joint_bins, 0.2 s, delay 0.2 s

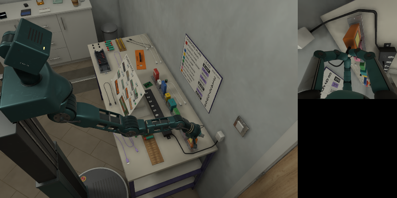R joints 7 42 45 -18 -39 -122, 727 -55 140, 39 24 -89, -68 73 -10, 3, tips 0 -8 136, 11 6 152, -7 4 136. Torso joints 815. Base. Camera 226 -608 1298, 22 60 -77, 95 -32 1

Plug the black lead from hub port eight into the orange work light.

128 129 123 126 132 130 0 128 128 128 127 128 128 128 128 128 128 128 128 128
